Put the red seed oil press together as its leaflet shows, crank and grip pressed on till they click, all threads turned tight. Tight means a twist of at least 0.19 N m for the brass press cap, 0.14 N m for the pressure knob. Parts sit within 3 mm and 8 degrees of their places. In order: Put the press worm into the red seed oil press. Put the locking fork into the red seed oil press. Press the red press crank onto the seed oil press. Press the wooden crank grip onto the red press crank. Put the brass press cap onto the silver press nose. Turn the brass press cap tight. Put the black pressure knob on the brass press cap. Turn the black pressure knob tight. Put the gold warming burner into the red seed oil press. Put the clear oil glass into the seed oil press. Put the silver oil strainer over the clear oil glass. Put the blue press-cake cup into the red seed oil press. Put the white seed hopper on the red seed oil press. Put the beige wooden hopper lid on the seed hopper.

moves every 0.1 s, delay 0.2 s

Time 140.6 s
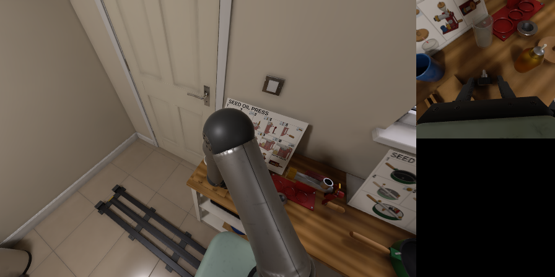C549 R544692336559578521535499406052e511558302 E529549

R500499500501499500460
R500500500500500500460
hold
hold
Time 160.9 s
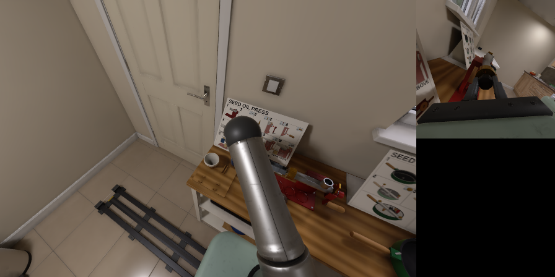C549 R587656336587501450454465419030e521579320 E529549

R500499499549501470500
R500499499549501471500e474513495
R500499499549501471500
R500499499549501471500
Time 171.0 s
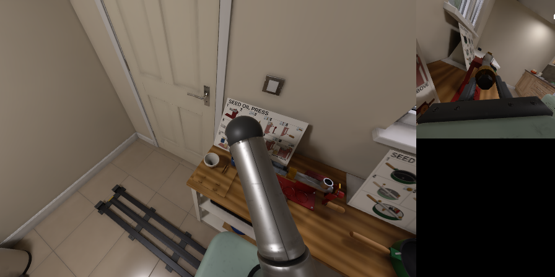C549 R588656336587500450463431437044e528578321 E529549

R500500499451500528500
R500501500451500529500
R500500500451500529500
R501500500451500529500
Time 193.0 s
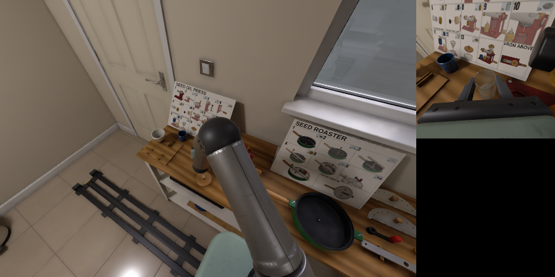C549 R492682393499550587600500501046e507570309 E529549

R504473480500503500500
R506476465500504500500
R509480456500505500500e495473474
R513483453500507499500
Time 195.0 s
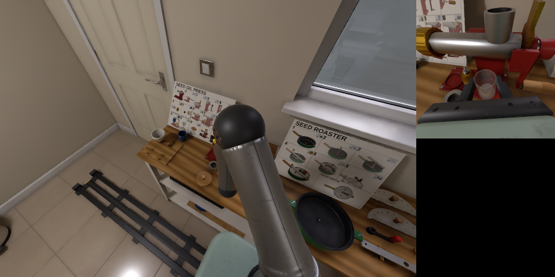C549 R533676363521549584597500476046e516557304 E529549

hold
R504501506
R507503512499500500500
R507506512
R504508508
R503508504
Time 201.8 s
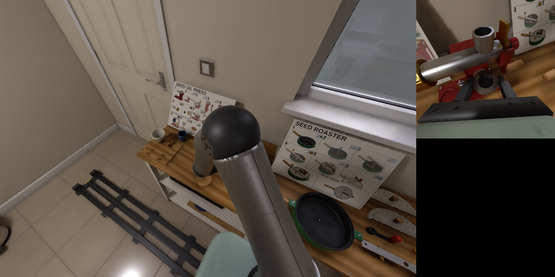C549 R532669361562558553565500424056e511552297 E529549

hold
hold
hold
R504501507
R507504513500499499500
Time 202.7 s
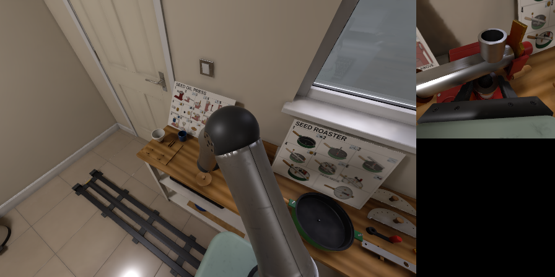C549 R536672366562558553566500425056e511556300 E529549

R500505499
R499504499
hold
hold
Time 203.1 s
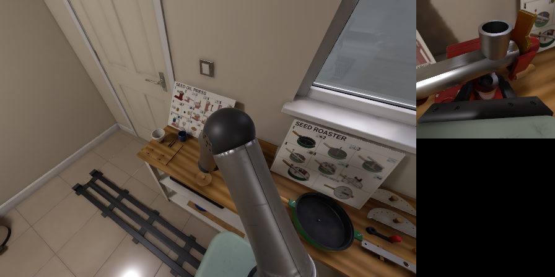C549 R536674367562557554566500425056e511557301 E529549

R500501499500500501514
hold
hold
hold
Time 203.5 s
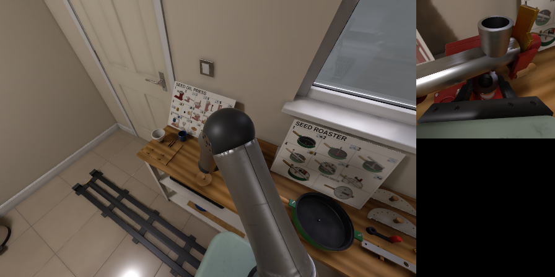C549 R536675367561558554566500425070e511557301 E529549

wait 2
R493494495
R485488489
R474486489499497500500
R465489494498493501503
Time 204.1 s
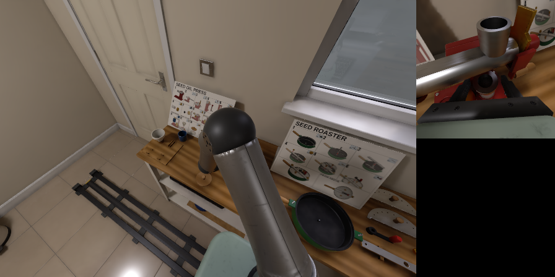C549 R534673365561558554566500425070e510555299 E529549

R456496501498490501500
R449501507498487502500
R447503513497485502500
R448502517497485502500e489505499
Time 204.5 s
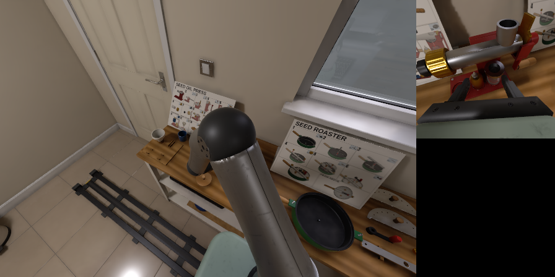C549 R517670364553560559575499433073e507553295 E529549

R450503522497484503500e491507502
R451503526497484502503
R455503530496485502500
R457503533496485502500
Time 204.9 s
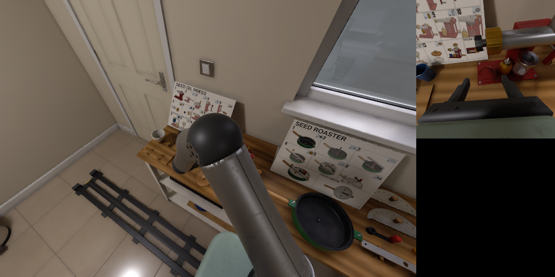C549 R494671372536565567588499453074e503557296 E529549

R460503537497484502500
R462502540497484502500
R467502542496485501500
R471502544496485501500
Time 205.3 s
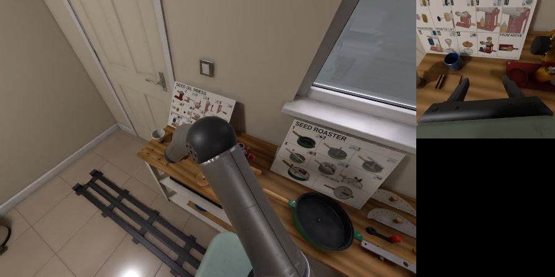C549 R475672387519570569597499474076e503564302 E529549

R475503543497486501500
R480505538498488501500
R488509527499492501500
R496511516
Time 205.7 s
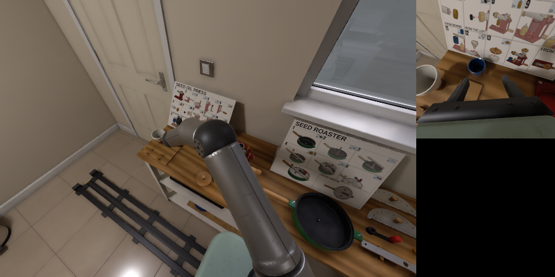C549 R463674405504574568600499495076e506576312 E529549

R499508507500499501500
hold
hold
hold
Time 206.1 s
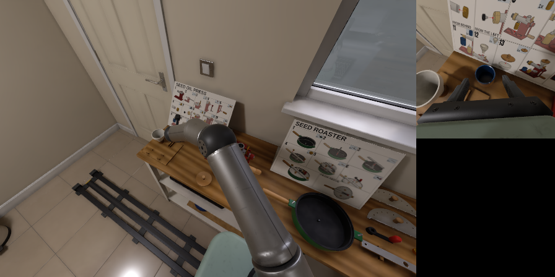C549 R460677411500574567600500500076e507581315 E529549

hold
R501507505
R500515510500499500500
R500518513
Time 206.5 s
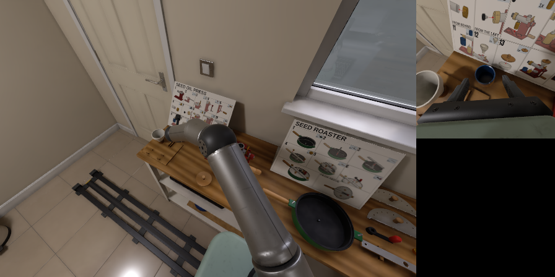C549 R460678412500574567600500500076e507582316 E529549

R500516512
R500512509
R499508506
R499504503
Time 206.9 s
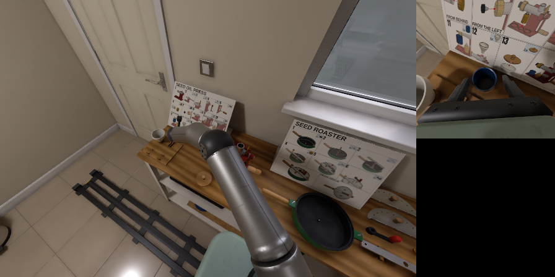C549 R460685417499574567600500501076e507591318 E529549

hold
hold
R500500500500500500460
R500500500500500500460
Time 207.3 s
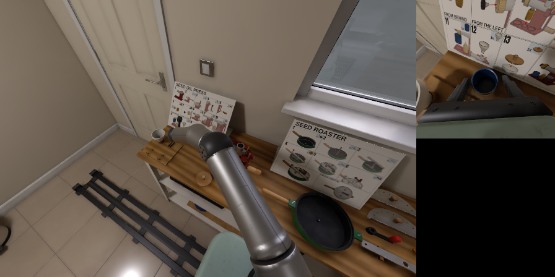C549 R460686417499574567600500501076e507592319 E529549

R500500500500500500460
R500500500500500500490
R500500500500500500490
R500500500500500500490
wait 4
R501488499
R504478495500502500500
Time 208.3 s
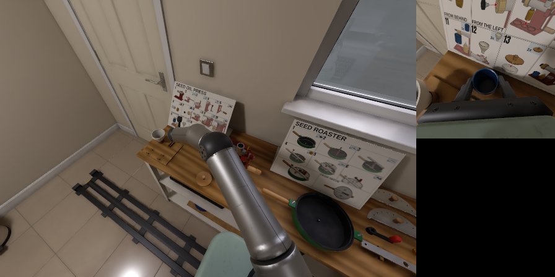C549 R460686417499574567600500501055e507592319 E529549

R514480482500507500500
R526489469500511500500
R532494462500514500500
R535497459500515499500
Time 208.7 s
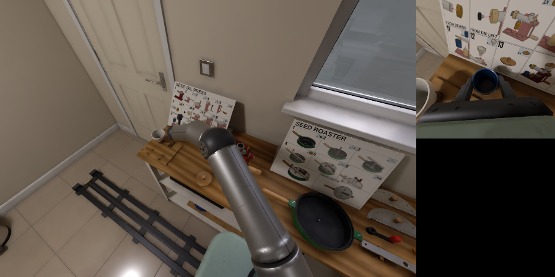C549 R464680412504574567600500494055e507580314 E529549

R535499458500516499500
R534499458499516500500e501476485
R534499458499515500500e503479486
R535499458500515499500e502481486
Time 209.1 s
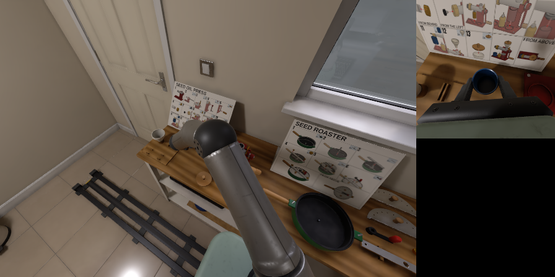C549 R479678394518574565596500472055e505567306 E529549

R534499458500515499500e501483486
R533500462500515499500
R529501473500512500500
R524502487499509500500
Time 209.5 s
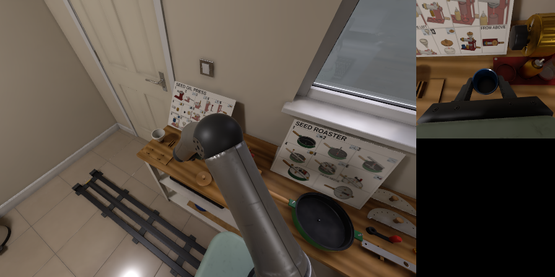C549 R494677376532574559588500452055e506558299 E529549

R519504503
R513505513
R510504516
R508503514
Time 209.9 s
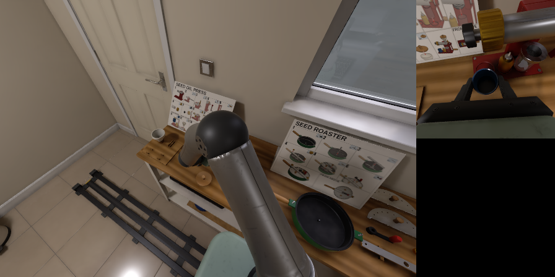C549 R504678373538574555582500443055e508558301 E529549

R504502508
R501500502501500500500
hold
hold
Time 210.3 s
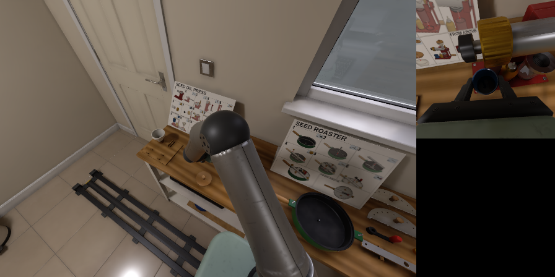C549 R506680377538574555582500443055e509560303 E529549

hold
R504502507
R508505512499501500500
R508508512
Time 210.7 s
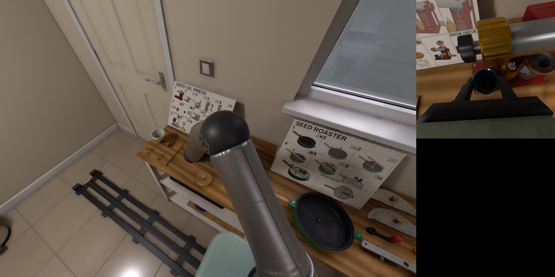C549 R507680378538574555582500443055e509560303 E529549

R505509508
R502508503
R501506501
R500503500
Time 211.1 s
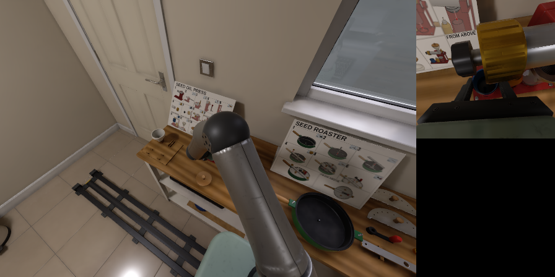C549 R510683382539574554582499442055e510564306 E529549

R500502500
hold
hold
R500502500499500500510
R500502500499500500509
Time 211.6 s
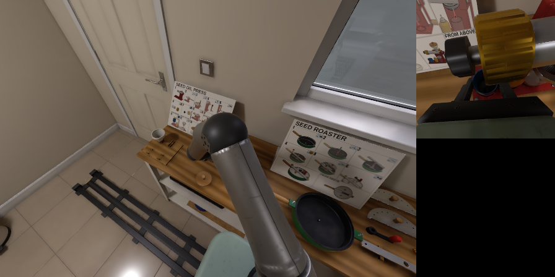C549 R510684382539574555582500442055e510564307 E529549

hold
hold
hold
hold
R496492494
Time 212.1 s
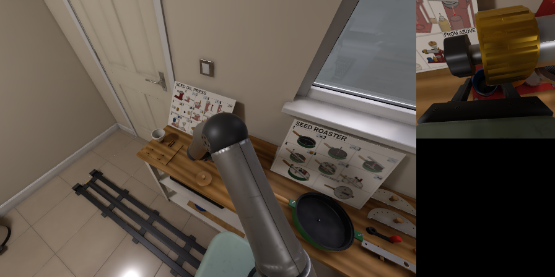C549 R510684382539575554582499442064e510565307 E529549

R490484488500499500505
R481481486500496500500
R471483488500492500511
R459488492500487500500
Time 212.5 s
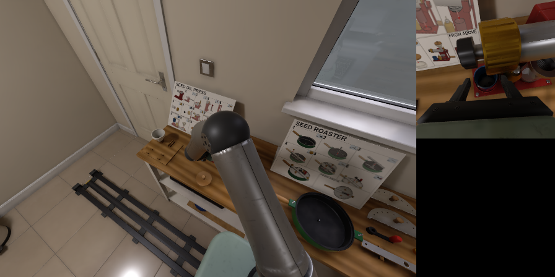C549 R505679378537575555583499445069e509560303 E529549

R450492495499482500509
R447493500499480500500
R447493503499479501506
R446493506499479501500
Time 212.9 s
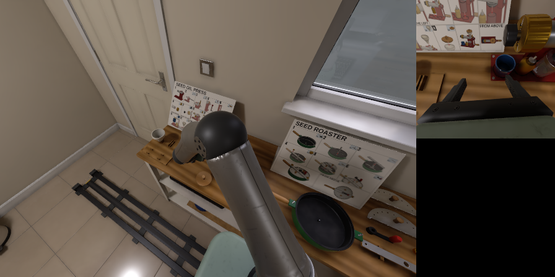C549 R485674376523575562594499467089e506557298 E529549

R447493510499480500503
R448493514499480500500
R450492518499479501500
R452492522499479501500
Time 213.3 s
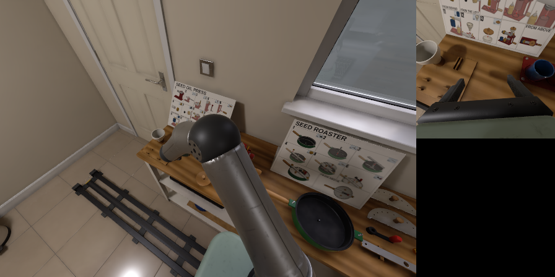C549 R461671380503576565600499497098e504560299 E529549

R454492527500479500503
R457493531500479500500
R461492534499480501500
R467494534499482501500
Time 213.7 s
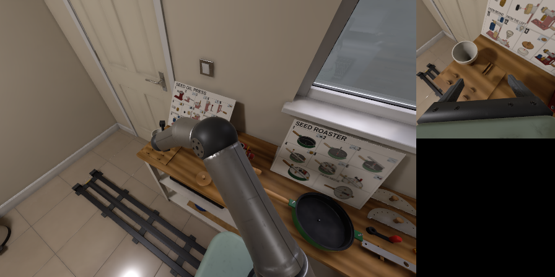C549 R440668391483577561596498529101e506569307 E529549

R474497531500484501500
R483504523500490501500
R492510514500496501500
R497508506
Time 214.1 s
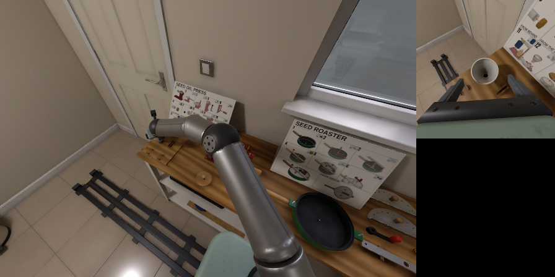C549 R428667403469578555587499550101e510585318 E529549

hold
R501500500500500500500
hold
hold
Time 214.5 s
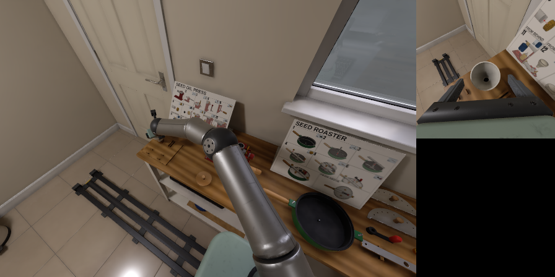C549 R428669405468578554586500551101e510588319 E529549

R497507505
R494515509
R493518510
R494515510
R495512508
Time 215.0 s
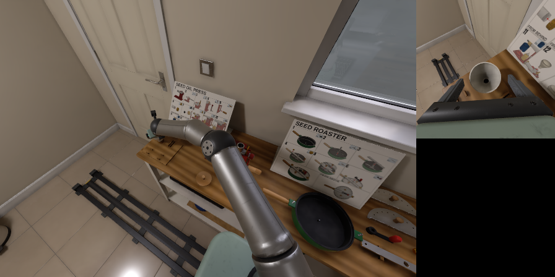C549 R426673407468578554586500551101e507595320 E529549

R496509506
hold
R500501501
hold
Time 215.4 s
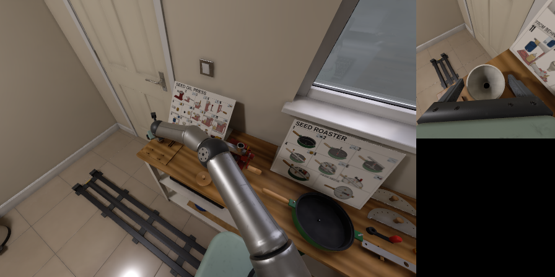C549 R424678411468578554586500551101e505602320 E529549

R500500500500500500460
R500500500500500500460
R500500500500500500460
R500500500500500500490
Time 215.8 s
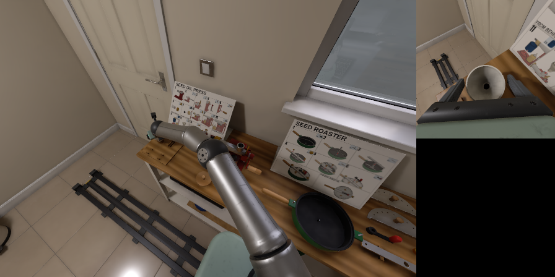C549 R424678411468578554586500551081e505602320 E529549

R500500500500500500490
R500500500500500500490
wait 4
R500489500
R501477499
R508471493500502500500
R517473485500505500500
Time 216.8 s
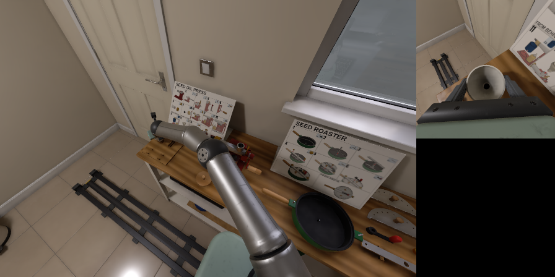C549 R424675411468578554586500551080e506599320 E529549

R527476477500508500500
R535481471500511500500
R539483469499512500500
R540483469499512499500e509452475
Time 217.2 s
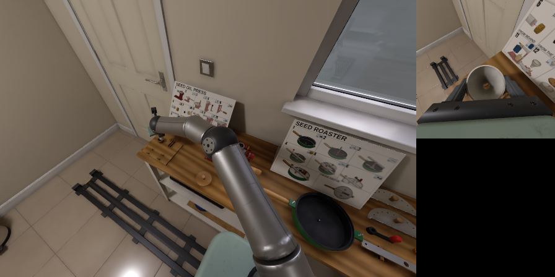C549 R433664403473577558591500543080e511576314 E529549

R541483470499513499500e509457474
R541483472499513499500
R542483475500512499500
R544483477500512500500
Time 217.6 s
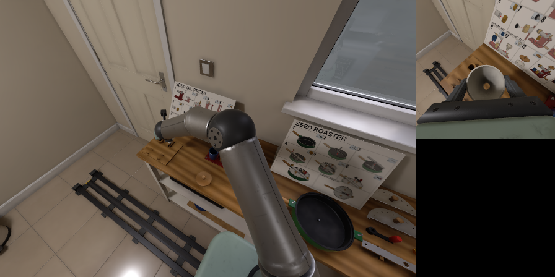C549 R451656390484578561597500525080e515556302 E529549

R545483479500512500500
R546483481499512499500
R546483482499512499500
R547483482500512500500
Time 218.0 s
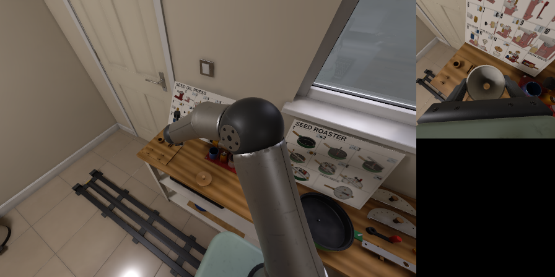C549 R471648380495577563600500507080e521543291 E529549

R547483483500512500500
R548483485499512499500
R549483488499512499500
R549484489500513500500
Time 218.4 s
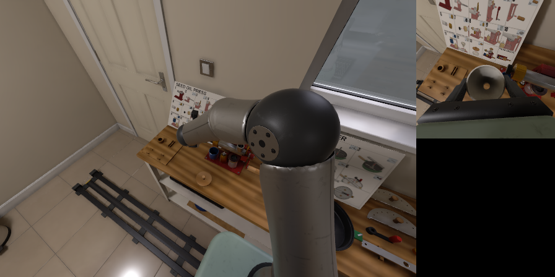C549 R492641372507577563599500489080e529534280 E529549

R549484491500512500500
R550484494500512499500
R551484496500512499500
R549484496499512500500
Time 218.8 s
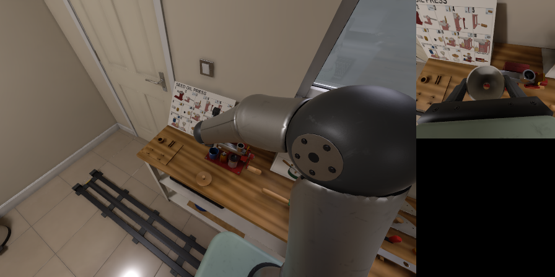C549 R514633368518577561596500471080e536528271 E529549

R546485496499511500500
R540489496500510500500
R527499498500507500500
R514506499
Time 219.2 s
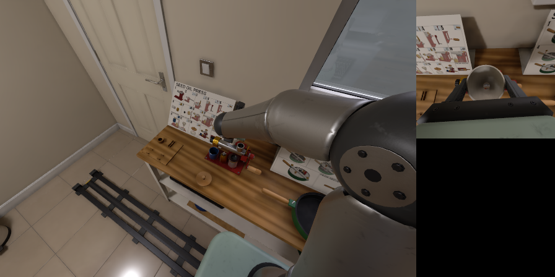C549 R535627366529578556589500455080e541526265 E529549

R505507500500501499500
R501502500
R500500500
hold
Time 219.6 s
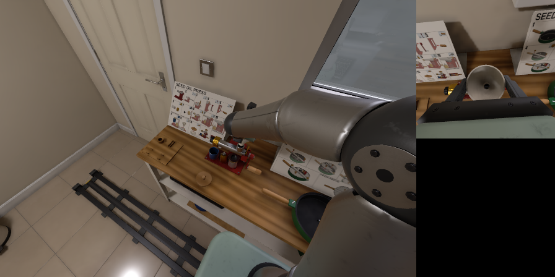C549 R540628365532578554587499451080e542526266 E529549

hold
R499502502498500496500
R497504503495501492500
R496506503494501491500
R497506502495500491500
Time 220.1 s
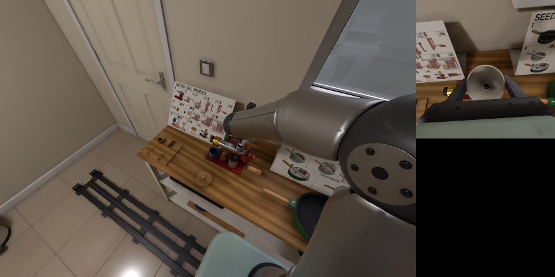C549 R540629366535578553587495450080e541527269 E529549

R499506500497500494500
R499505500
R499503501
R498501501
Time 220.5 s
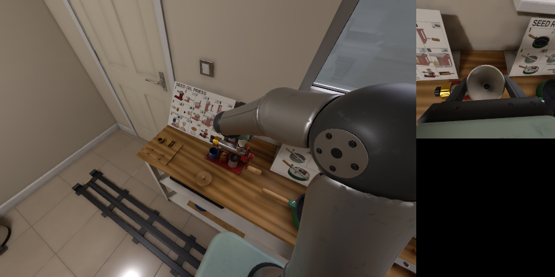C549 R539632367543577547585482451080e539529273 E529549

R497500501
R498501501
R501502500502500504500
R503503498504500507500
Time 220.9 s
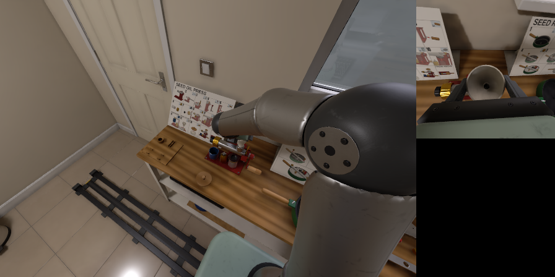C549 R538632367543577548585482450080e538530274 E529549

hold
R500500500501500502500
R500500500
R500500500
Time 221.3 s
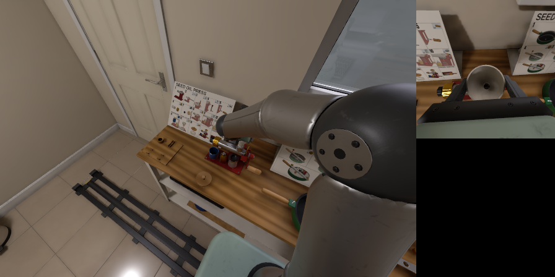C549 R539633367539577550586490450080e539529272 E529549

R500501500501500501500
R503503499503500504500
R505504498505500508500
R504506498503500506500
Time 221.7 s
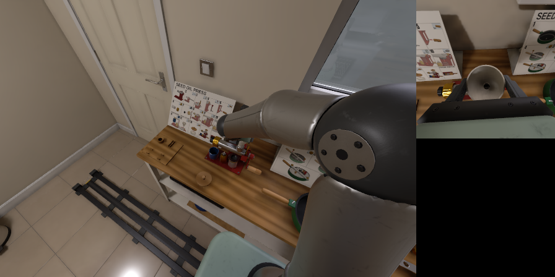C549 R539633366537577551586492450080e540528271 E529549

R502507499501500502500
R500507500
R500505500
R500503500
